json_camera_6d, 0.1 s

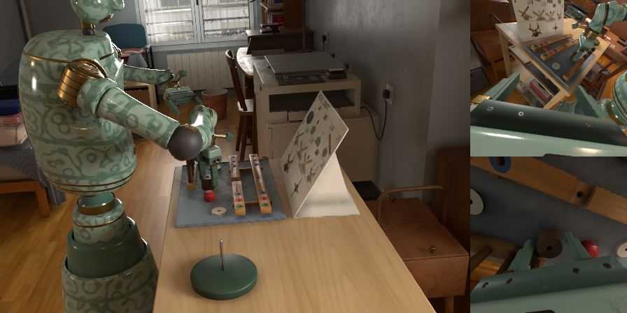R -87 75 1602, 7 92 38, 57 27 -77, 63. L -176 -181 1901, 54 68 -50, -78 18 -60, 110. Base. Camera 1486, -6 -92 -38
{"right": {"position": [-0.087, 0.075, 1.602], "rotation": [0.816, -0.267, 0.514, 0.575, 0.272, -0.772], "gripper": 0.063}, "left": {"position": [-0.176, -0.181, 1.901], "rotation": [0.315, -0.713, -0.626, -0.780, 0.181, -0.599], "gripper": 0.110}, "base": [0.000, 0.000, 0.000]}

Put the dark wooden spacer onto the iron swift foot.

{"right": {"position": [-0.087, 0.078, 1.604], "rotation": [0.816, -0.269, 0.512, 0.575, 0.272, -0.772], "gripper": 0.063}, "left": {"position": [-0.176, -0.180, 1.901], "rotation": [0.314, -0.713, -0.626, -0.780, 0.182, -0.598], "gripper": 0.110}, "base": [0.000, 0.000, 0.000]}
